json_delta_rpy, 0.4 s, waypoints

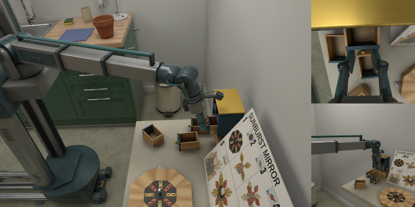R 894 -334 936, 26 -1 -97, -3 -100 0, 34. Camera 788 -1045 1619, -8 78 -62, 100 3 -9

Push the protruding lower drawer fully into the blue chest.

{"arm": {"position": {"x": 40.8, "y": -0.5, "z": 0.0}, "rotation": {"roll": 0.0, "pitch": 0.1, "yaw": 0.0}}}
